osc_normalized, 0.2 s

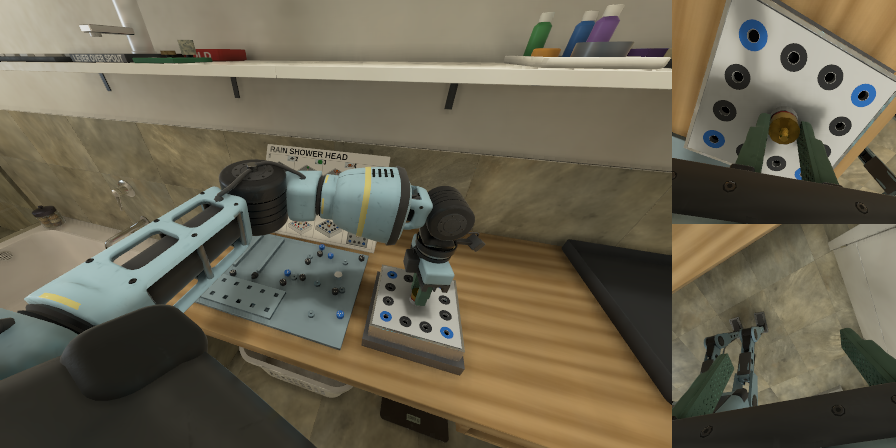R 315 -386 316, 0 0 -100, 0 -100 0, 110. L 535 67 97, 0 1 -100, -88 -48 0, 29. Base. Head 32 36. Camera 163 47 518, 69 43 -59, 53 -85 0

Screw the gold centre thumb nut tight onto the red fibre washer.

[0.000, 0.000, 0.000, 0.000, 0.000, 0.000, -1.00, 0.002, 0.002, -0.004, -0.006, 0.007, -0.660, 0.99, 0.000, 0.000, 0.000, 0.000, 0.000]
